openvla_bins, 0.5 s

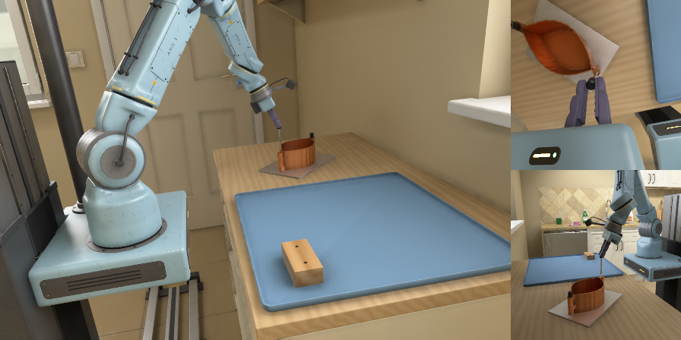R 67 -141 1130, 49 82 30, 4 32 -95, 12. Base. Camera 406, -9 -94 -33

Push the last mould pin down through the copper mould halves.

127 134 131 128 126 127 1 128 128 128
